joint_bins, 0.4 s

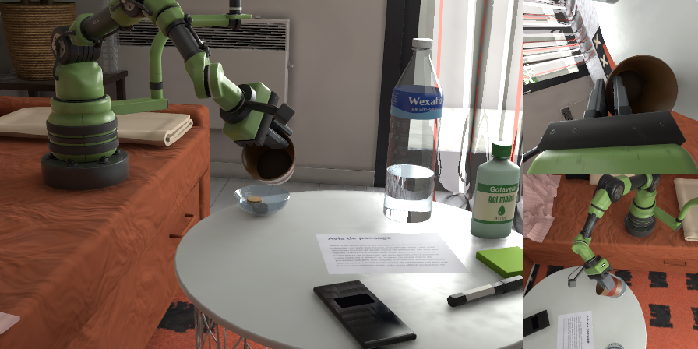R joints -9 62 70 45 70 111, 399 204 597, 0 79 -62, 30 -59 -75, 13. Camera 1236 -447 870, -77 56 -31, 59 81 1

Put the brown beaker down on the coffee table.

128 134 90 84 106 151 1
